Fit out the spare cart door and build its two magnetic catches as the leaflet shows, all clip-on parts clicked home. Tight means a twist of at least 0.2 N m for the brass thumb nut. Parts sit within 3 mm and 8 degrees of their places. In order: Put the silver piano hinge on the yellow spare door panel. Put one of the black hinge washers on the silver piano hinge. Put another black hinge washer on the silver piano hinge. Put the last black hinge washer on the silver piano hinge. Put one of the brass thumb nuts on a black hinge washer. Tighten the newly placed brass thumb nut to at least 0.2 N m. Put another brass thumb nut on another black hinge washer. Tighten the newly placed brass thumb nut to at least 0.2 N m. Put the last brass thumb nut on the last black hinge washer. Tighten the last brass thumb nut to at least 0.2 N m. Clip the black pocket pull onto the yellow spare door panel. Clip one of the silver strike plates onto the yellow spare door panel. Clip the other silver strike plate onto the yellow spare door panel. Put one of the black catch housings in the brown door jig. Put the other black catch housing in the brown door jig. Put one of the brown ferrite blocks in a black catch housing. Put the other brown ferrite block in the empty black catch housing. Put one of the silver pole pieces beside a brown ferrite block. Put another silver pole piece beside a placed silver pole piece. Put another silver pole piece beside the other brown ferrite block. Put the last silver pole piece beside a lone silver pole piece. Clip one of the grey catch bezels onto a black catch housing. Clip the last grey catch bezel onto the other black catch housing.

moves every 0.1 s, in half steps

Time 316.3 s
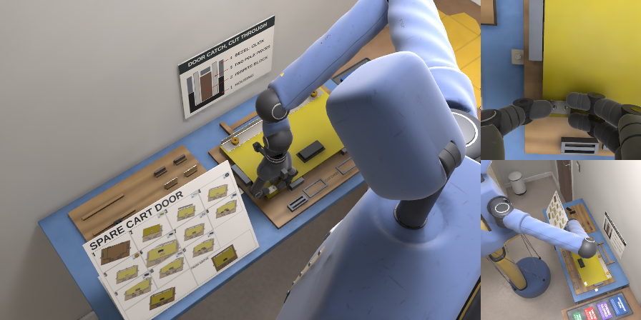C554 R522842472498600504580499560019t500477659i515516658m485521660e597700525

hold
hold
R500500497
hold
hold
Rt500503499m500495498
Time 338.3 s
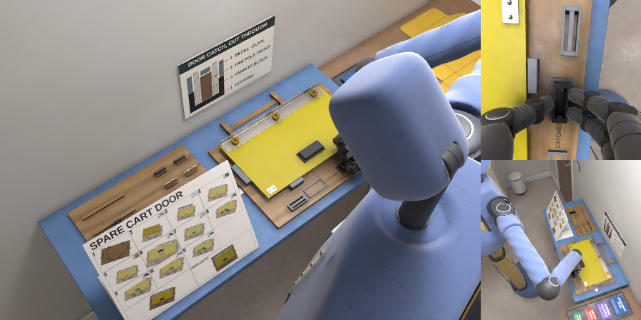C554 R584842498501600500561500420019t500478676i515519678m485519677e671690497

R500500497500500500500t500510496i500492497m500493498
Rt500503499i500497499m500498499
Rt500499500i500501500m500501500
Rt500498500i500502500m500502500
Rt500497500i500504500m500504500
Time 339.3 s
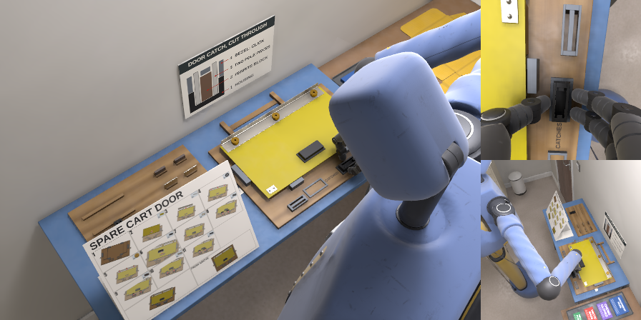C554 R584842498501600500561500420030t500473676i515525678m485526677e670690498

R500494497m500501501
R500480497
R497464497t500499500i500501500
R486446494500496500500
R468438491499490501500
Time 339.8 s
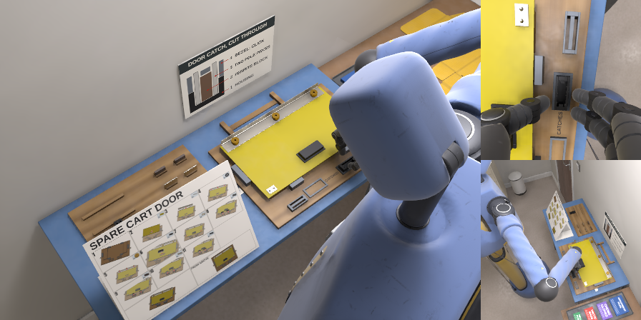C554 R582834497500600500562500422032t500472676i515526678m485526678e673689496

R429460486500482500500
R391486480500474500500
R374498479500470500500e381520577
R374500479500470500500e373514571
R358496477500466500500
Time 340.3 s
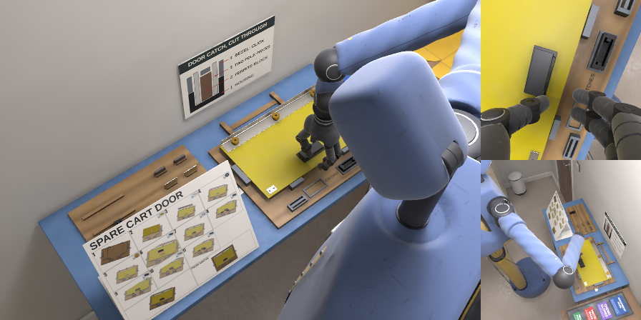C554 R552830492499600500580500440032t500472676i515527678m485526678e650693510

R364496474501466499500
R375496475500468500500
R378496475500470500500
R379496477500470500500e365510530
R377498477501470501500e367506523
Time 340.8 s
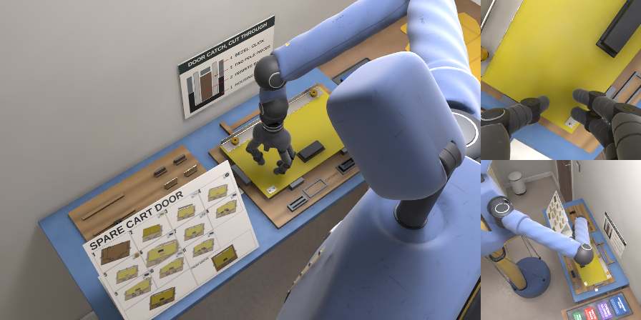C554 R521830487501600500593499463032t500472676i515527678m485526678e610697524

R377498474501470501500e370508514
R379496467500470500500e372508507
R382496461499470501500e375508499
R385496456500470503500e381506494
R385496450501470501500e379508488
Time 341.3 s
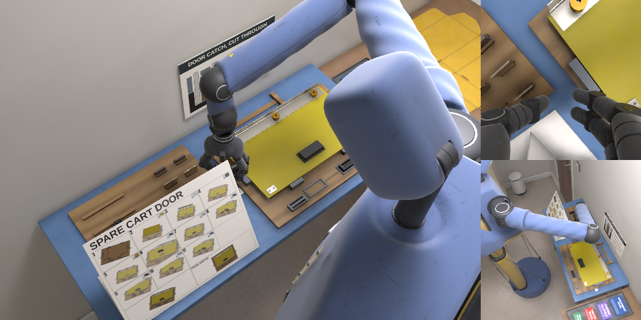C554 R483830476500600500600500495032t500472676i515527678m485526678e572699525

R388496445501470501500e374508479
R390498440500470500500e381508475
R390498440500470500500e383510468
R391498439501470501500e386508463
R390496438500470503500e389506457
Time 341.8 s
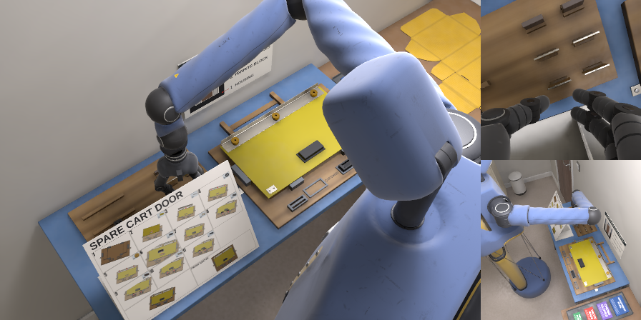C554 R452831460501600500597499524032t500472676i515527678m485526678e537700516

R390496438500470503500e389500452
R391498439501470501500e394502448
R391498439501470501500e397506442
R393498438500470500500e400506437
R401502444499472501500e413508439
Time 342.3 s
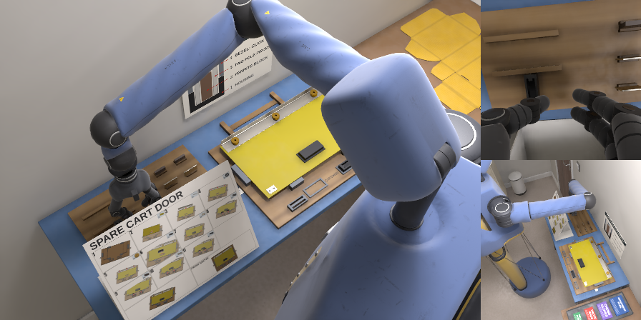C554 R422831444501600500586499551032t500472676i515527678m485526678e506700500

R416510452500476503500e429510445
R452524471501486501500e454518461
R482530486
R497518497
hold
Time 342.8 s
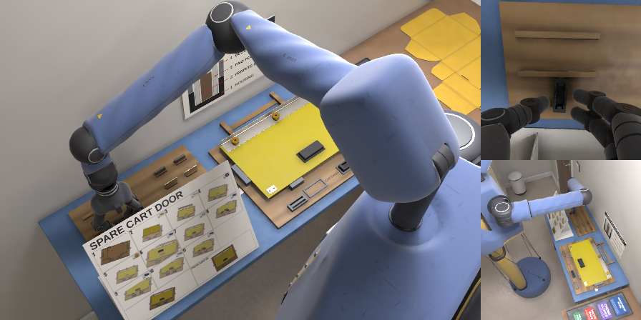C554 R412836439501600500581500558032t500472676i515527678m485526678e495704491

hold
R502498496
hold
hold
hold
hold
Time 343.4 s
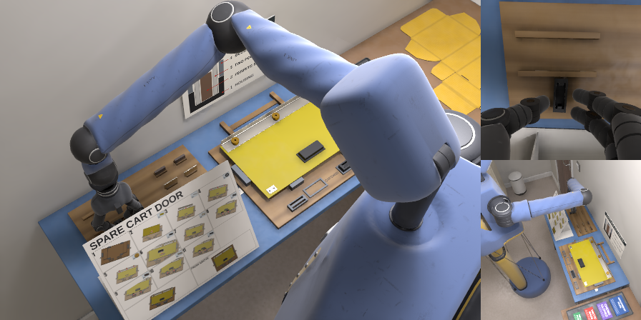C554 R412836438500600500581500558032t500472676i515527678m485526678e495704491

R503498497
hold
R500498497
hold
R500504497
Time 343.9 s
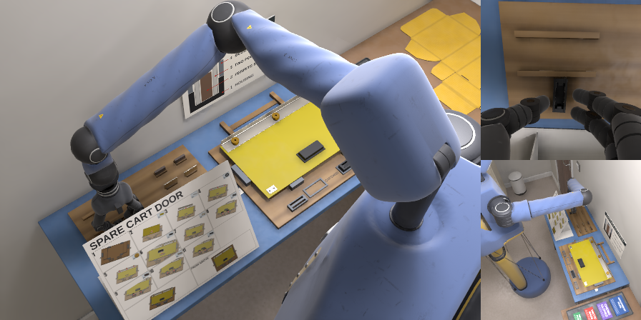C554 R413836439500600500581500558032t500472676i515527678m485526678e495704491

R500514497
R500520497500498500500
R500522497
R499520499
R500514497
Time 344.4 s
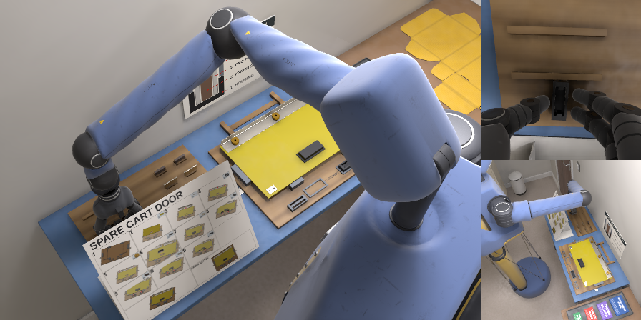C554 R412842439501600500581500559032t500472676i515527678m485526678e494707490

R500506497
hold
hold
Rt500503500i500497500m500496500
Rt500504500i500496500m500495500
Rt500504500m500495500
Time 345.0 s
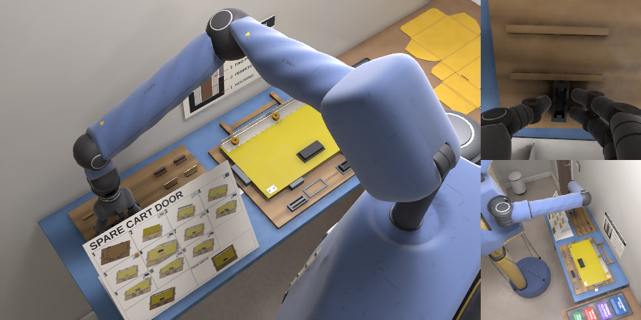C554 R412843439500600500581500559026t500475676i515524678m485523678e494708490

Rt500504500i500496500m500495500
Rt500504500i500496500m500495500
Rt500504501m500495500
Rt500499500i500501500m500499499
Rt500505498i500497499m500495498
Rt500511495i500493497m500491496
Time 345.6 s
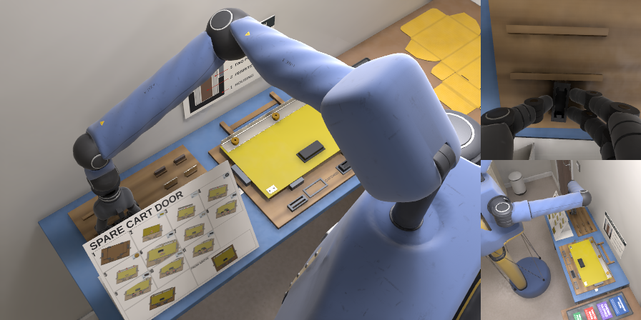C554 R412843439500600500581500559022t500476677i515522678m485520679e494708490

Rt500515494i500489496m500489496
R500496497i500490497m500489496
R500488497
R500476497
R500470497
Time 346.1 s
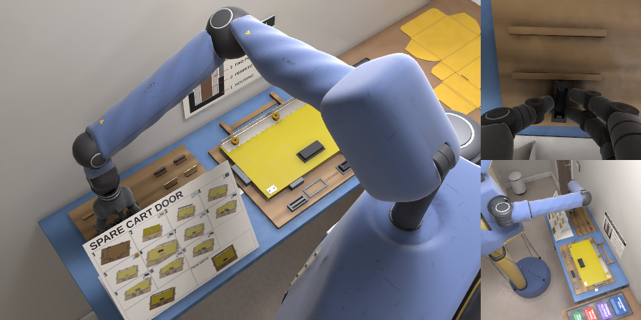C554 R412841439500600500581500559019t500478676i515520677m485519678e495707491

R500472497
R500482497
hold
hold
hold
R506480500
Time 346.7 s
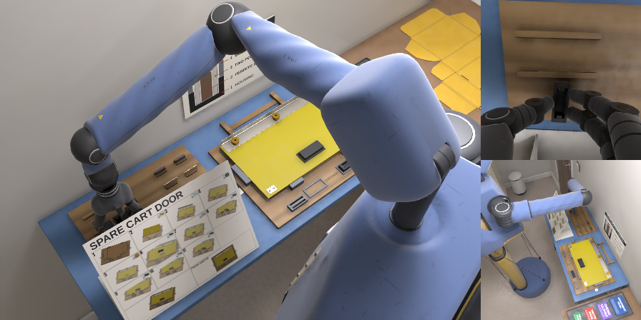C554 R412837439500600500581500559019t500478676i515520677m485519678e495705491

R515464505500502500500
R545466524500514500500
R576478542500526500500
R595490554500534500500
R603496561500536500500e595500560
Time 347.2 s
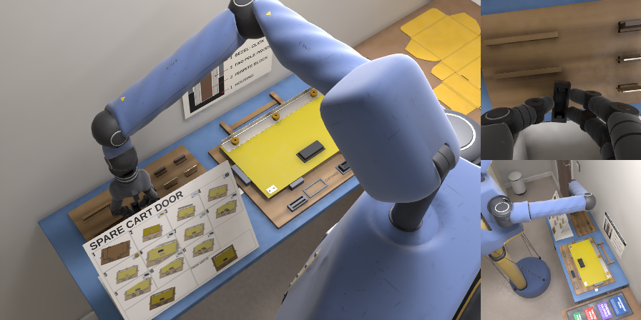C554 R427831448500600500590500544019t500478676i515520677m485519678e510702503

R606498561500536500500
R604498559500536497500
R604498559500534497500
R606498561499534499500
R610498557499536499500e618498539
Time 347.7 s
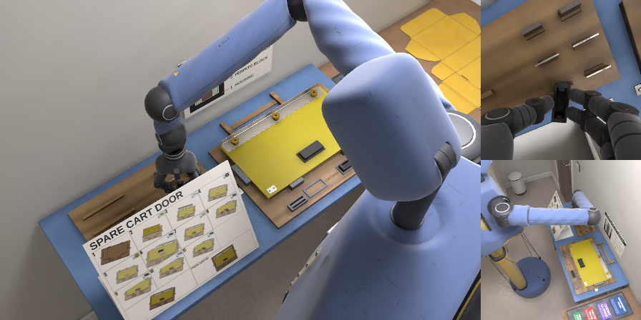C554 R457831466500600499599500511019t500478676i515520677m485519678e541702518

R614498548501536499500e614494532
R614496537501536499500e618498526
R618496526500538497500e622500522
R621498515499538499500e620500513
R623498505499536499500
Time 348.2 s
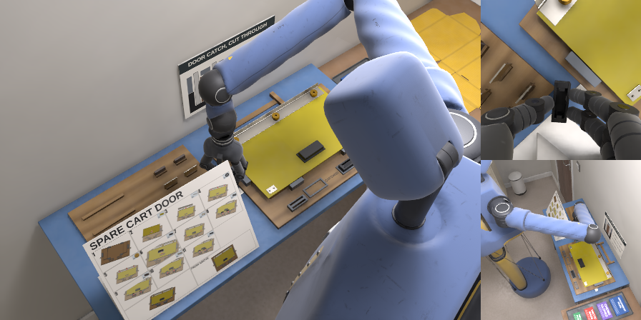C554 R486831476500600499598500478019t500478676i515520677m485519678e575700525

R623498497501536499500
R625498490501536499500
R624496488499536499500
R624498488499536499500e630488486
R622498489500534497500
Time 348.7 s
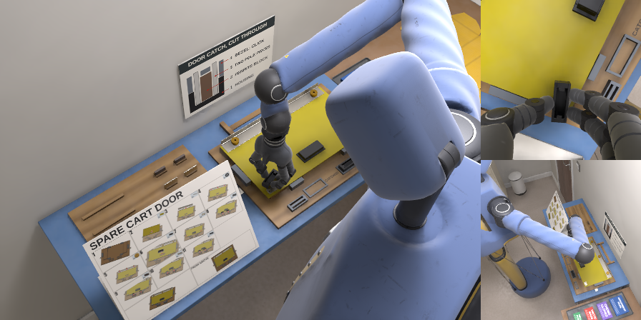C554 R524831475500600499582500443019t500479676i515520677m485519678e610700523

R620498489499534499500
R611504489499534499500
R594510491500528500500
R557522495501516499500
R524528497500506497500
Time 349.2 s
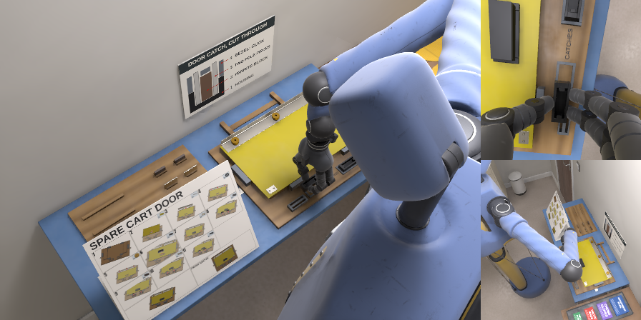C554 R551834473500600499564499423019t500479676i515520677m485519678e637698516

R503518497
hold
hold
hold
hold
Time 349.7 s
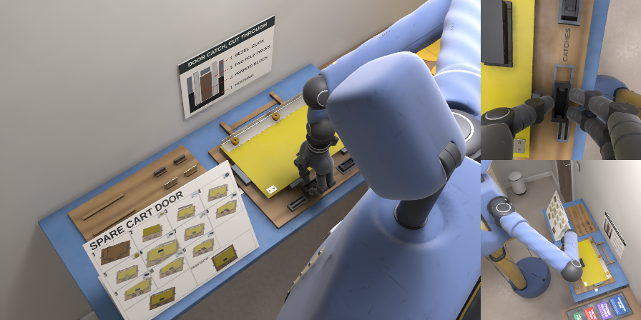C554 R552837473501600499563499423019t500479676i515520677m485519678e637699516

R508504503492500500500
R514510509482500498500
R516512512480500496500
R515510511483500496500
R508506506489502497500
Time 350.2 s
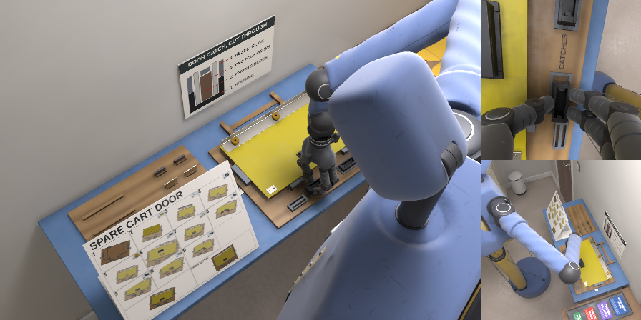C554 R555840475503599485563487424019t500479676i515520677m485519678e641698514

R503504500
R500506497500500500500
R500504497
R500502500
R500500503
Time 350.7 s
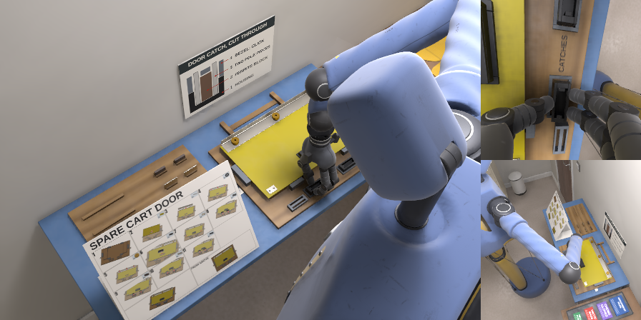C554 R556842476504599484563485424019t500479676i515521677m485519678e641699514

R501498504
R501498504501500501500
R501498499508500503500
R503498494517500504500
R503498492520500504500
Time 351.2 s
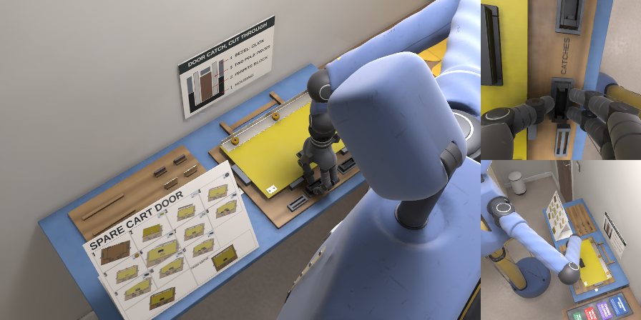C554 R556842477502599489563490423019t500479676i515521678m485519678e642699514

R500498492518500505500e501496499
R502500493511498503500
R500500494
Rt500512496i500489496m500488496
hold
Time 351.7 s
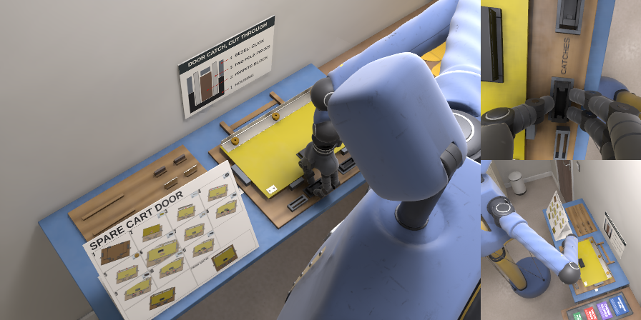C554 R556842476500600498564498423019t500479676i515521678m485519678e641699514

hold
hold
R500498497
Rt500506498i500495498m500494498
Rt500501500i500500501m500500501
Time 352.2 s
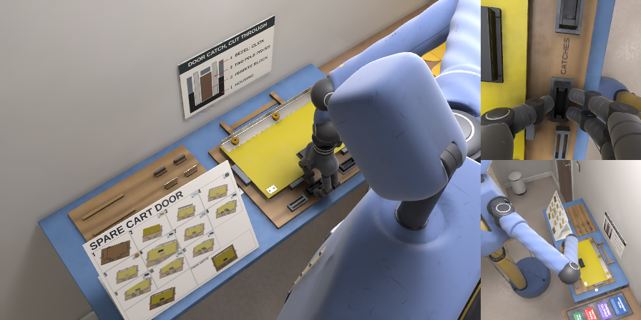C554 R556843476500600498564498423019t500478676i515520677m485519678e641699514

Rt500499500i500502500m500502500
Rt500498500i500503500m500503500
Rt500497499i500503499m500503499
hold
Rt500499500i500501500m500503500
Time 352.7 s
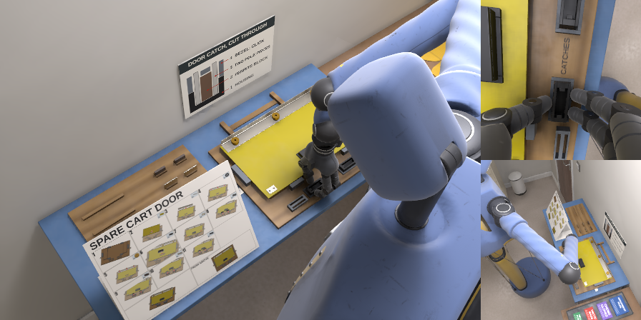C554 R556843476500600498564498423025t500475676i515524677m485522678e641699514

Rt500499501i500501501
hold
R500496497m500502500
R500488497t500499500i500501500m500501500
R500476497503500500500
R499468496
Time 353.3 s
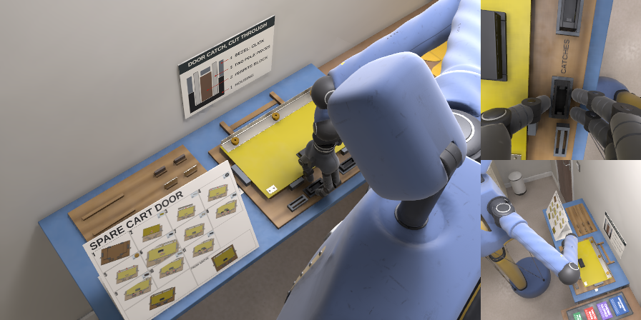C554 R556839476500600499564499423030t500473677i515526678m485525678e642698514

R500464497503500500500
R500472497
R500486497
hold
hold
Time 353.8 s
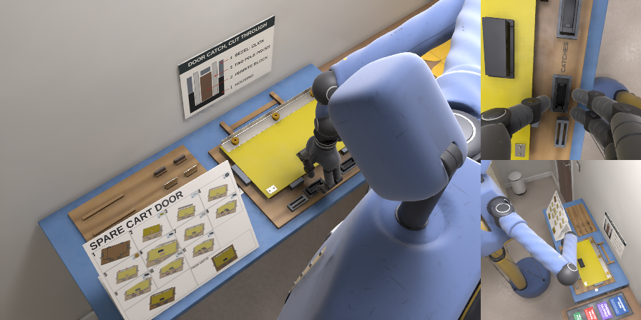C554 R556835476500600500564500423030t500473677i515526678m485525678e644697513

hold
R486490499t500505500i500495500m500496500
R469484504
R440488511500502500500t500505500i500495500m500496500
R414496518t500501500i500499500m500499500
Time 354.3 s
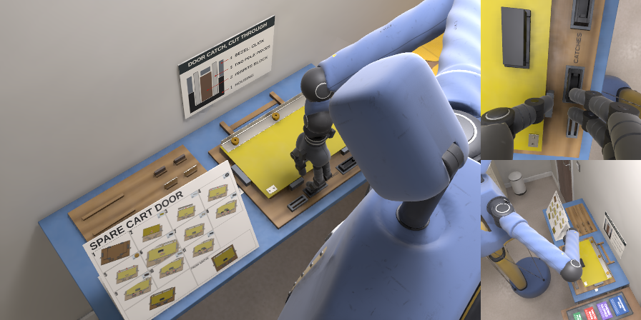C554 R549833478499600500563500423022t500477676i515521678m485522678e637697516

R394498523t500507498i500495499m500495499
R387498527t500502500i500498500m500497500e391504531
R385498525503502500500t500506498i500495499m500495499
R385496525t500499501i500500501m500500501
R385496525
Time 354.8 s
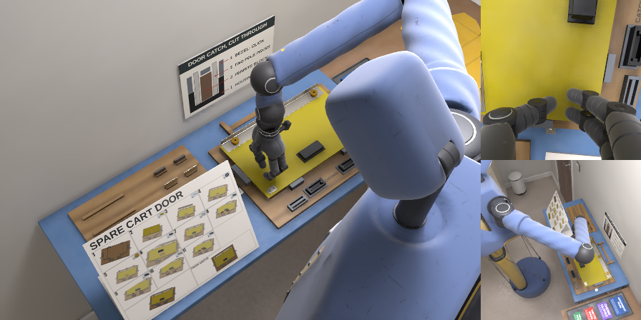C554 R515834486500600500563500422013t500482676i515518678m485518678e607700524

R385496525e399506510
R384498524e399500507
R383496525501502501500
R383496525t500499500
R385498525
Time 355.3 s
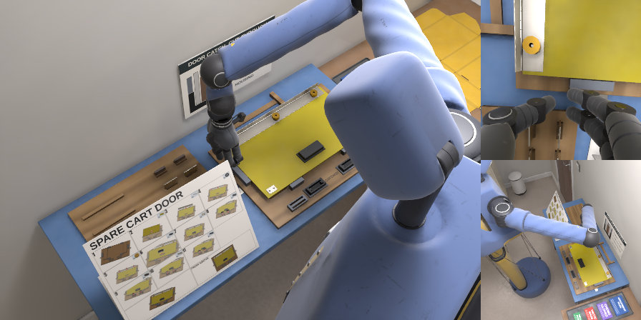C554 R482834493500600500562500422016t500480676i515519679m485519678e577701525

R385496525e401506489
R387496527e402500486
R395496524501502501500
R411498518
R440506511
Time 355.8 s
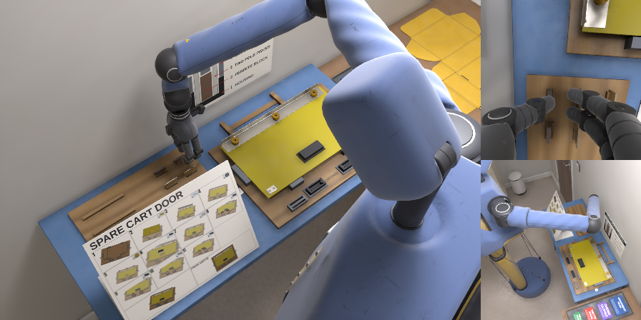C554 R455833500500600499561499421016t500480676i515519679m485519678e552702521

R467510505
R487506501
hold
R500498497
hold
hold
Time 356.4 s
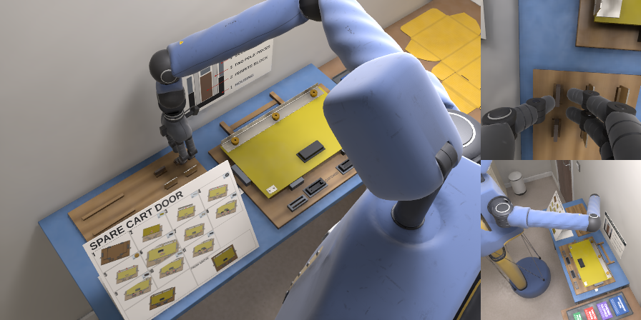C554 R451836501499600500561500421016t500480676i515519679m485519678e548704520

R497506500501500499500
R494516503
R496520501
R500520497
R502516496
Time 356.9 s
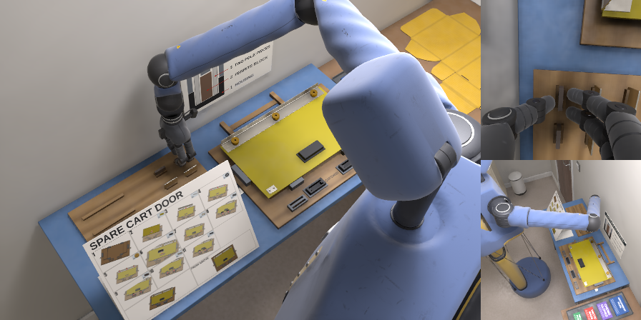C554 R450840502500600500561500421016t500480676i515519679m485519678e545706519

R503510497
hold
R500498497
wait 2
Rt500504500i500495499m500495499
Rt500505500i500494499
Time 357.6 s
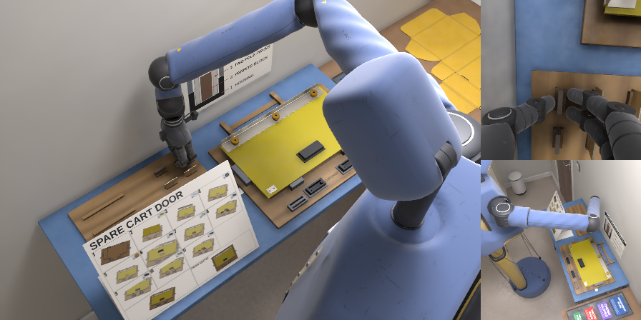C554 R450842502500600500561500421015t500480676i515518678m485518678e545707518

Ri500494500m500495500
Rt500505500i500495500m500496500
Rt500505500i500495500m500496500
Rt500499500i500499500m500495500
Rt500502499i500498499m500499499
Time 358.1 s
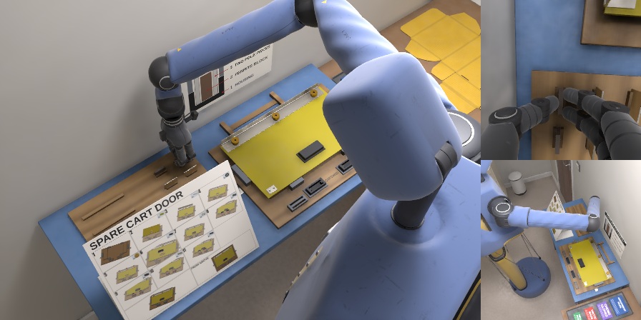C554 R450842502500600500561500421005t500485677i515512679m485513678e545707519

Rt500505497i500496498m500497498
Rt500509496i500494497m500497498
Rm500495498
Rt500508497
R500490497
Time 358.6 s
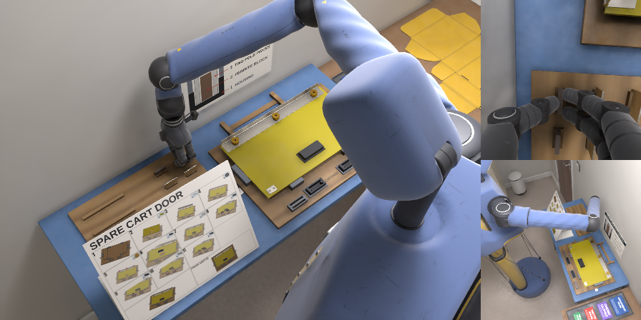C554 R450842502500600500561500421003t500486676i515511678m485512678e545707519

R500484497
R500478497
R500476497
R500474497
R500476497
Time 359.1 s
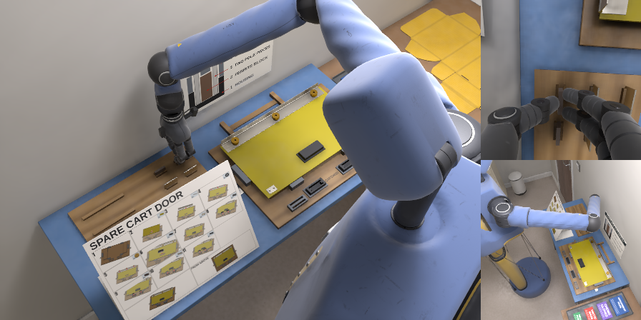C554 R450837502500600500561500421003t500486676i515512678m485512678e546705519

hold
R500494497
hold
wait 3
R500494497
hold
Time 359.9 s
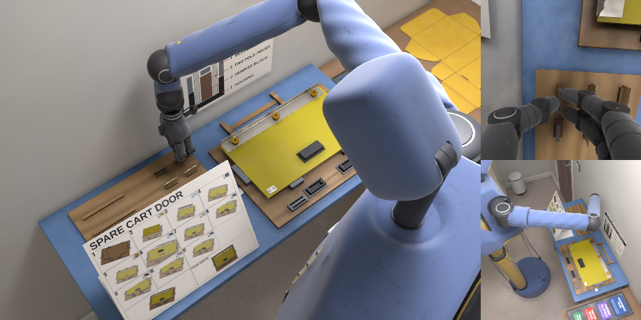C554 R450835502500600500561500421003t500486676i515512678m485512678e547704519

hold
hold
R503478497
R513462496e514478506
R544458495e539474513
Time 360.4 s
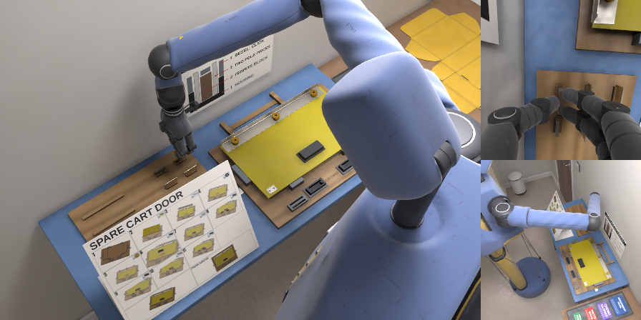C554 R451831502500600500561500421003t500486676i515512678m485512678e548701520

R578468491499500499500e574482519
R607480493e597490521
R619490492e601494517
R624498491497500497500
R622500489
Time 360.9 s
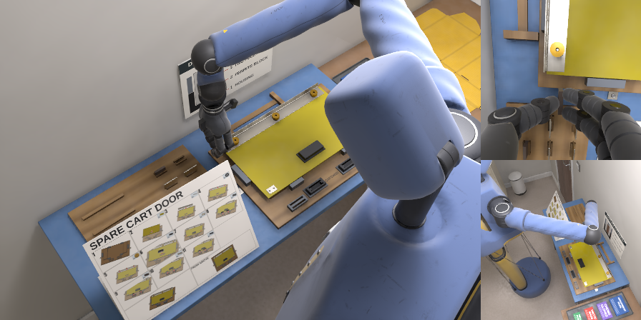C554 R483827500501600500561499421003t500486676i515512678m485512678e575698525

R621498491497502497500
R622496492497502497500
R624496491e615490493
R622498490497500497500e614486489
R621496491
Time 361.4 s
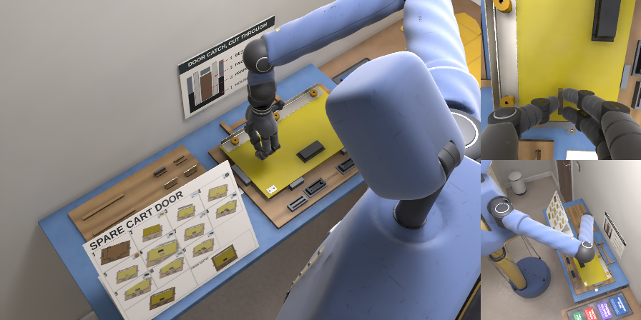C554 R513827499502600498561498420003t500486676i515512678m485512678e607696524

R621496491497500497500
R622498489
R622498489497502497500
R622498489
R621496491
